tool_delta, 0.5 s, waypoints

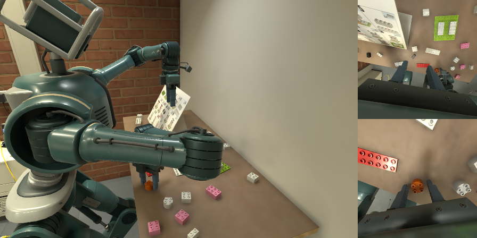R -110 505 572, 1 100 0, 85 -1 -53, 48. L -34 252 788, -1 100 0, 30 0 -95, 49. Base. Camera 1287, 0 39 92, 100 0 0

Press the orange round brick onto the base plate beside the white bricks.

R500500504501500500472 L500499499500501500500 B499500500
